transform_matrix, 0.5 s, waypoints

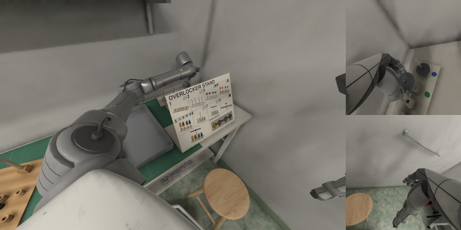R 349 -161 323, 0 0 -100, 54 -84 0, 104, tips 9 -10 133, 25 112 135, 7 113 135, -11 113 131. L 790 455 112, 0 0 -100, -92 -40 0, 50, tips 13 -17 134, 26 -84 136, 7 -82 135, -11 -46 60. Base. Camera 119 52 553, 56 45 -70, 62 -78 0
right matrix: 0.842 0.540 0.003 0.349 0.540 -0.842 0.000 -0.161 0.002 0.002 -1.000 0.323; gripper: 0.104; thumb: 0.009 -0.010 0.133; index: 0.025 0.112 0.135; middle: 0.007 0.113 0.135; ring: -0.011 0.113 0.131
left matrix: 0.397 -0.918 -0.004 0.790 -0.918 -0.397 0.004 0.455 -0.005 0.002 -1.000 0.112; gripper: 0.050; thumb: 0.013 -0.017 0.134; index: 0.026 -0.084 0.136; middle: 0.007 -0.082 0.135; ring: -0.011 -0.046 0.060
base: 0.000 0.000 0.000

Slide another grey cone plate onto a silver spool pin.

left matrix: 0.397 -0.918 -0.004 0.790 -0.918 -0.397 0.004 0.454 -0.005 0.002 -1.000 0.100; gripper: 0.035; thumb: 0.011 -0.033 0.132; index: 0.025 -0.078 0.135; middle: 0.008 -0.073 0.133; ring: -0.011 -0.045 0.061
